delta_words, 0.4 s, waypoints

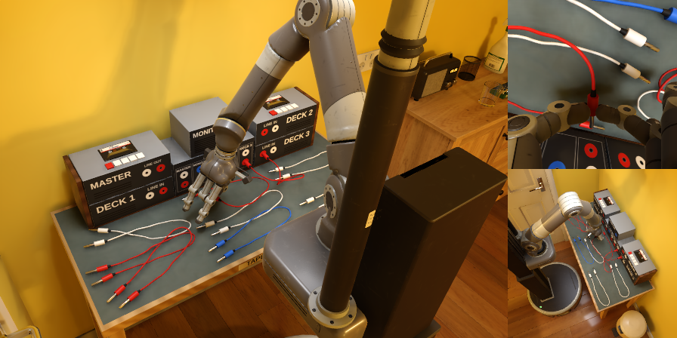R -83 938 1016, -19 98 4, -57 -7 -81, 6, tips 0 -15 159, 30 103 173, 0 14 160, -30 92 178. Camera 996, 3 63 78, 100 -4 0

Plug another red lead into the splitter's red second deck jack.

R right 55 up 2 near 10 cw 32 tipright 1 close 6t500519487i500504497m500472481r500502499
